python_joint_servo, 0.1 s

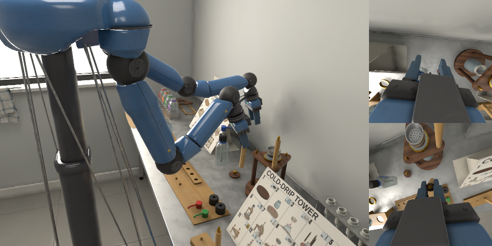R joints -17 14 117 -6 -109 22, 537 -96 301, 38 2 -92, -12 -99 -7, 19. L joints -2 51 48 0 -83 -4, 761 192 260, 26 -1 -97, -9 -100 -1, 48. Torso joints 784. Base. Camera -6 -986 824, 28 87 -40, 95 -30 1
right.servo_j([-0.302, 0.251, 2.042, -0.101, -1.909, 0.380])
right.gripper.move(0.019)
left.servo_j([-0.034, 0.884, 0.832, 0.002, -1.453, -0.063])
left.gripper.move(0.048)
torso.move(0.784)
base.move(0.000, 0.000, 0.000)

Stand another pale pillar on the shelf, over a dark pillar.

right.servo_j([-0.339, 0.377, 1.921, -0.084, -1.896, 0.282])
right.gripper.move(0.000)
left.servo_j([-0.033, 0.885, 0.831, 0.003, -1.453, -0.064])
